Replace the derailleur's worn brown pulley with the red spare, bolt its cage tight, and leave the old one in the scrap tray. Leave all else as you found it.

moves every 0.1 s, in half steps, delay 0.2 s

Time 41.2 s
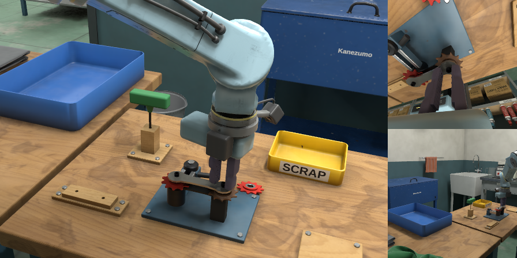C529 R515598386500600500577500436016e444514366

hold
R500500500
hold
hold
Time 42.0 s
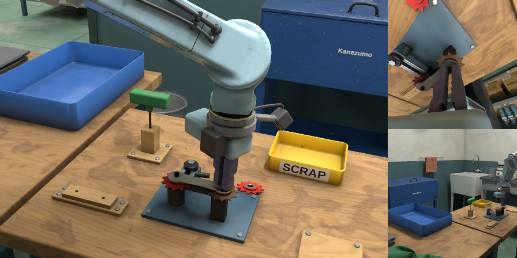C529 R515598386500600500567500425007e442515369

R502502504502384500500
R502502504500380500500e527484457
R502502504500380500500
R500502504500382500500
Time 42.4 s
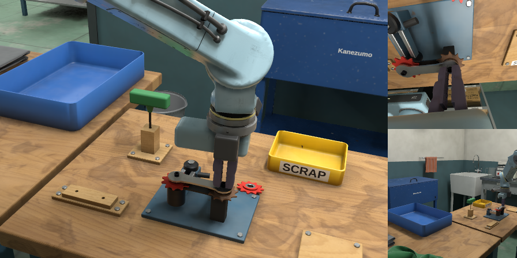C529 R515598387500600500599500489007e445512363

R500500504500384500500
R498500504500382500500
R498500504500382500500
R498500504500380500500
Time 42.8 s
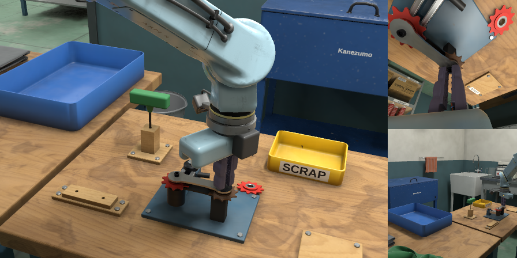C529 R515598388500600500571500570007e450510355

R496500502502384500500
R496500502502384500500
R496500500500386500500
R496500500500388500500
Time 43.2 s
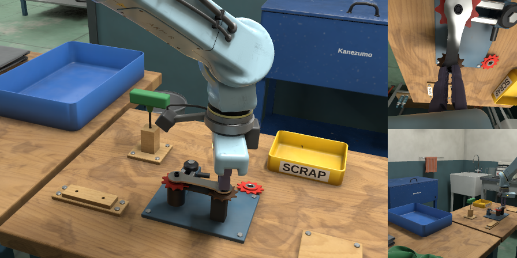C529 R514598388500600500489500599007e455508348

R496500500502388500500
R496500498502388500500
R498500498502390500500
R498500498500390500500
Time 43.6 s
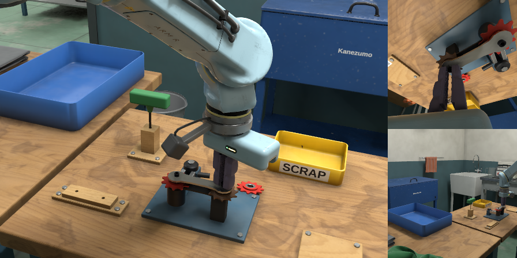C529 R513598388500600500417500555007e459508342

R498500498500388500500e524504468
R500500496502388500500
R500500496502392500500
R502500498500394500500
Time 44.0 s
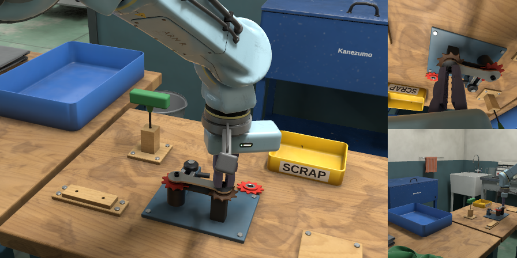C529 R513598387500600500404500474007e463508336

R502500498500394500500
R502500498502396500500
R502500498502414500500
R502500500500454500500
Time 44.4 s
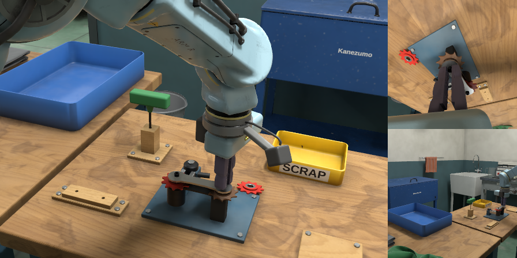C529 R514598386500600500453500412007e467510331

hold
R500502500
hold
R500502498500500502510
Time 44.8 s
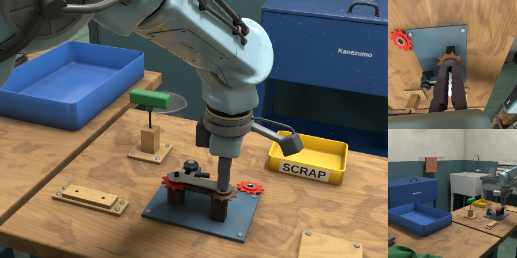C529 R514598386500600500481500402006e469511328

hold
R498500498500522500500
R496500500500564500500
R494500501500594500500
R496500504500604500500
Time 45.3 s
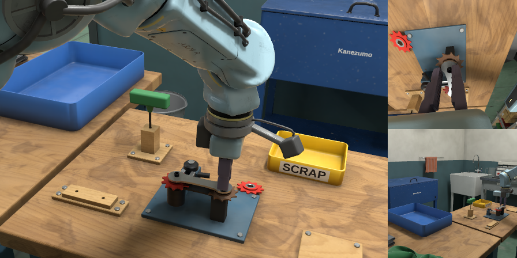C529 R514598386500600500475500403016e469511328

R496500504500608500500
R498500504498606500500
R499500506498608500500e483496522
R499500506500608500500
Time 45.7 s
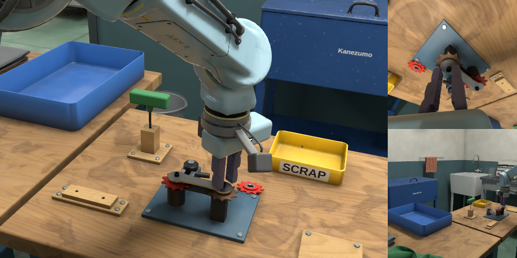C529 R513598386500600500415500447016e465509333

R502500504500608500500
R501500506498610500500
R501500506498610500500
R504500504500610500500
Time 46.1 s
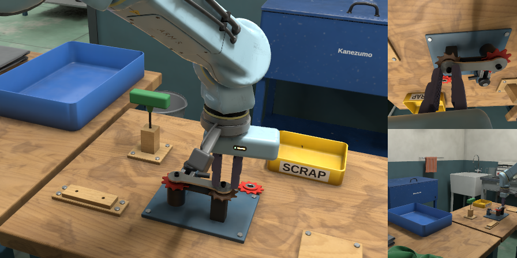C529 R513598388500600500404500528016e461508339

R506500503500612500500
R506500503500612500500
R506500503500614500500
R506500499500616500500
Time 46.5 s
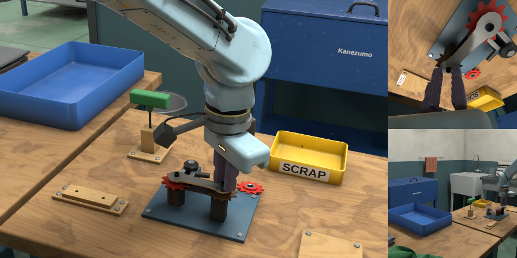C529 R514598388500600500458500591016e456508345

R506502497500618502500
R504500498500616502500
R504500496498618500500e485506527
R505500494498614500500
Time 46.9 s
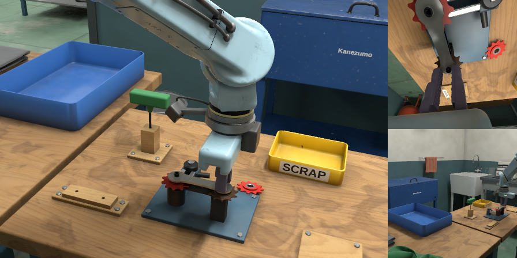C529 R515598388500600500543500590016e452509352

R503502492500616500500
R500500496500618500500
R499500494500616500500
R499500494500618500500
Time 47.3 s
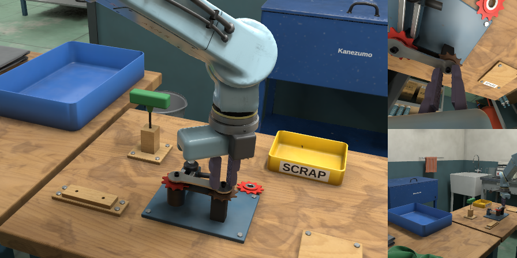C529 R516598387500600500597500522016e449511358

R497500494500616500500
R496500496500588500500
R498502500500544500500
R498500502500510500484
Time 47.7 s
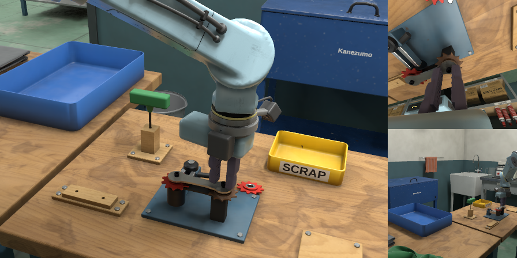C529 R515598386500600500579500439016e443514366

R498500502500500500500
hold
hold
hold
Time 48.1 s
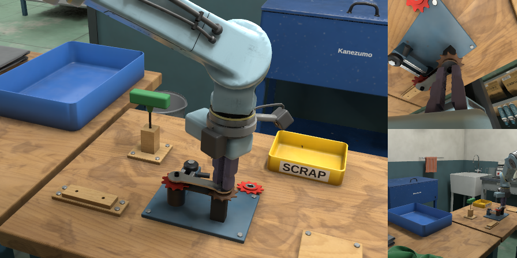C529 R515598386500600500565500424008e442515368

hold
R502500500500474500500
R502500502500426500500
R502500502500394500500
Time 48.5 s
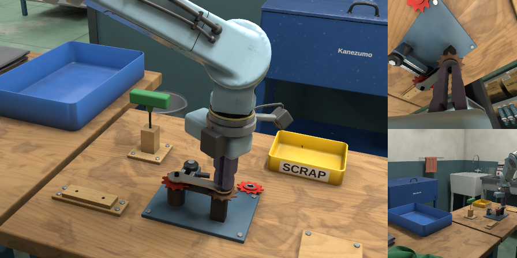C529 R515598386500600500566500425007e442515368

R502500504500386500500
R502500504500382500500
R502500504500384500500
R500500504500384500500
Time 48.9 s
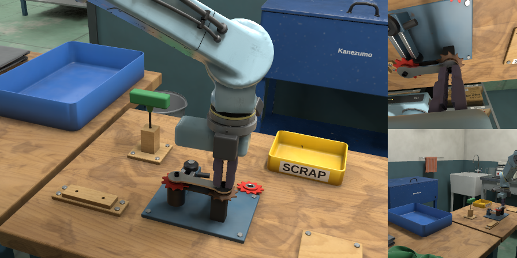C529 R515598387500600500599500485007e446512362

R500500504502382500500
R498500504502386500500
R498500504500382500500
R498500504500384498500
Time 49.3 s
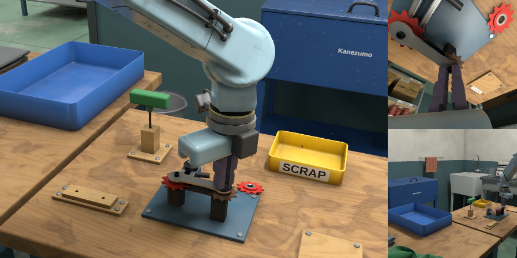C529 R515598388500600500574500568007e451509355

R498500502502384500500e522494464
R496500502502384500500
R496500502502386500500
R496500500500388498500
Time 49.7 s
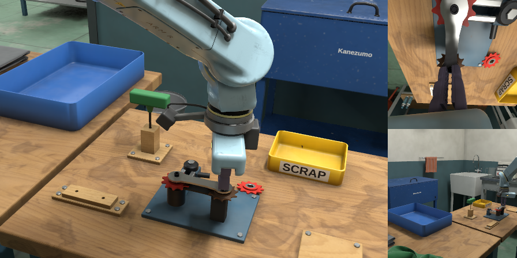C529 R514598388500600500493500600007e455508348

R498500500500390498500
R498500500502386500500
R498500498502388500500
R498500498500390500500
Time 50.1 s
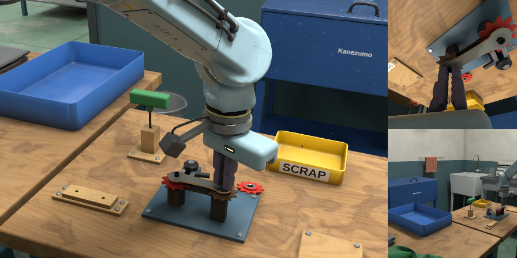C529 R513598388500600500420501560007e459507342

R500500498500390500500
R500500498502390500500
R500500498502388500500e524510468
R502500498500394500500
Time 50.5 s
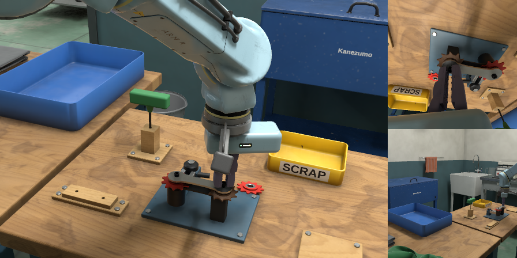C529 R513598387500600499402500479007e463508336

R502500498500396502500
R502498500502396502500
R502498500502424500500
R500498500500468500500
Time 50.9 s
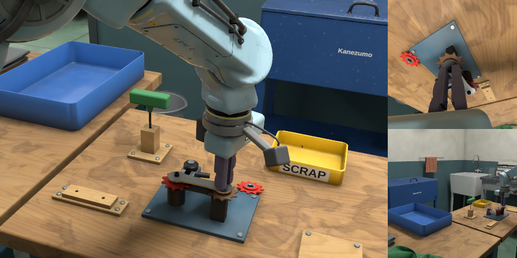C529 R514598386500600499449500414007e468510330

hold
hold
R500500500500502500510
R498500498500508500500
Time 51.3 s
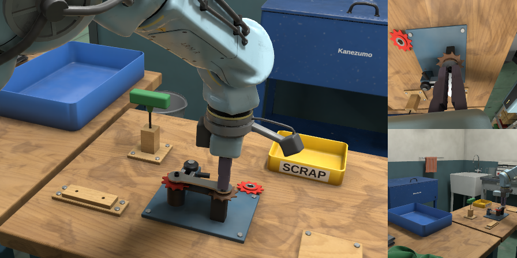C529 R514598386500600500481500402007e469511328

R496500498500546500500
R494500499500586500500
R494500499500606500500
R496500502500606500500
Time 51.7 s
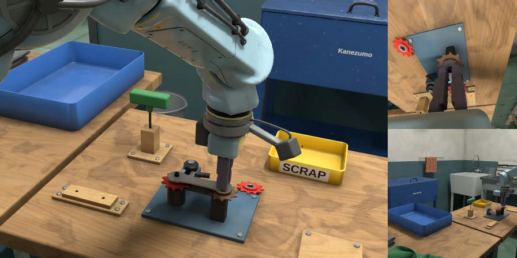C529 R514598386500600500458500409009e469511329

R496500504500604500500
R497500506500608500500e484494520
R499500506500608500500
R501500506500608500500
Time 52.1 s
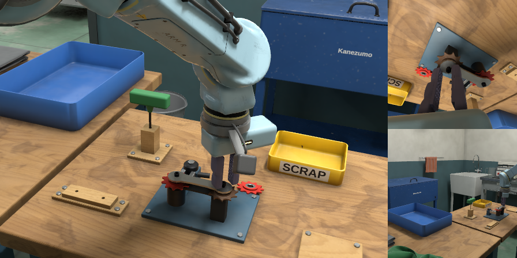C529 R513598387500600500405500468017e464508334

R501500506500610500500
R502500504500610500500
R504500504498612500500
R504500504498612502500
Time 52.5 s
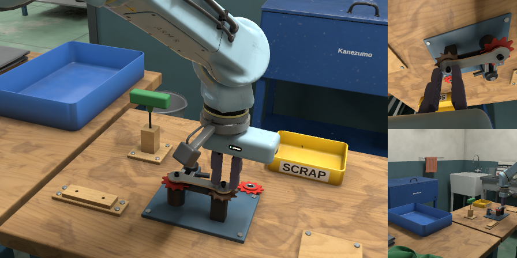C529 R513598388500600500413500549017e460508339

R506500503500612500500
R506500501500612500500
R506500501500616500500
R506502499500618500500
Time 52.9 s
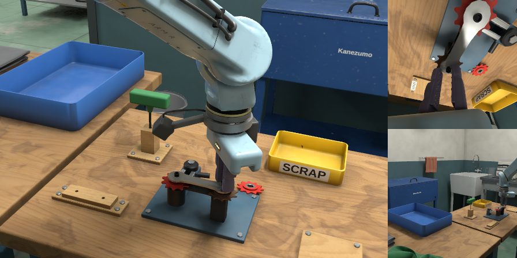C529 R514598389500600500480500598017e456508346

R506500499500618500500
R504500496500618502500e487506525
R504500496500618502500
R505500494500618500500
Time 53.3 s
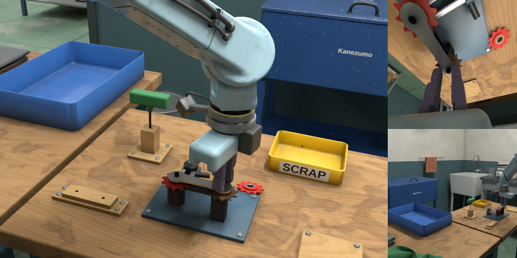C529 R515598388500600500563500577017e452509353

R501502494500618500500
R499500492500618500500
R499500494500616500500
R498500496498616500500
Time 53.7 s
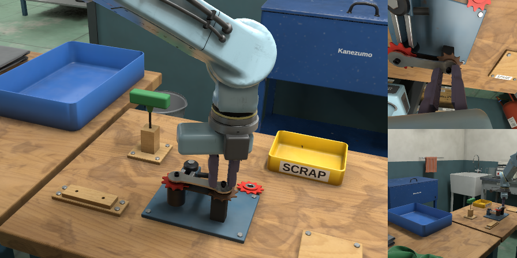C529 R516598387500600500600500498017e448511359

R498500496500604500500
R496500498500562500500
R496500500500520500483
hold
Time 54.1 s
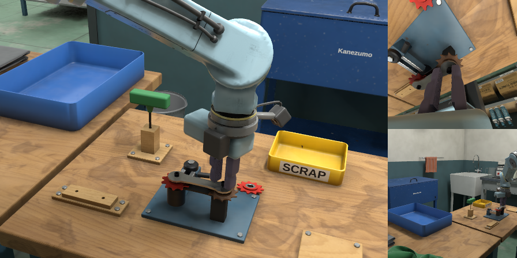C529 R515598386500600500568500426017e443514367

hold
hold
hold
hold
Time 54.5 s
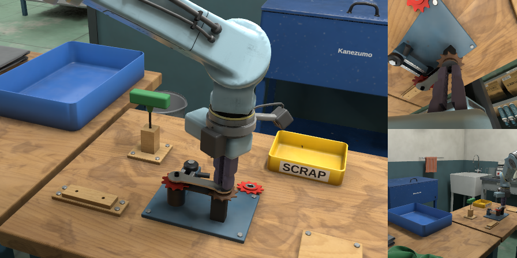C529 R515598386500600500565500424007e442514368

R500500500500488500500
R502500500500446500500
R502500502500404500500
R502500502500386500500
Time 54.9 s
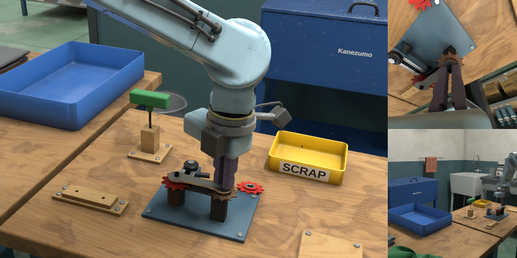C529 R515598386500600500572500431007e442514368

R502500504500382500500e527484459
R502500504500386500500
R500500504500384500500
R500500504500382500500
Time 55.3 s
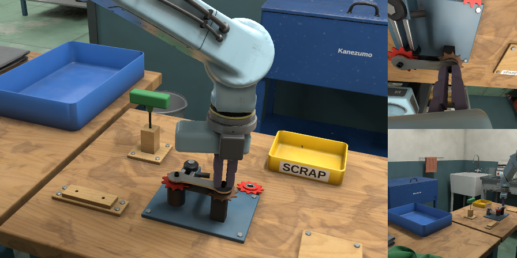C529 R515598387500600500600500509007e447511360

R500500504500384500500
R498500504500382500500
R498500504500382500500
R496500502502384500500
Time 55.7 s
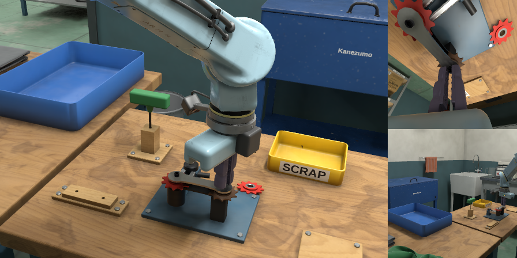C529 R515598388500600500555500584007e452509353

R496500502502382500500
R496500502500386498500
R496500500500388498500
R496500500502390500500
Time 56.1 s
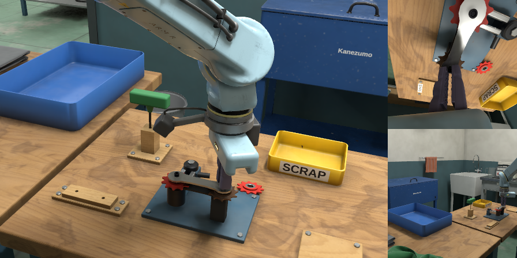C529 R514598388500600500468500595007e456508347

R498500500502388500500
R498500498500388500500
R498500498500388500500e524504466
R498500498502390500500
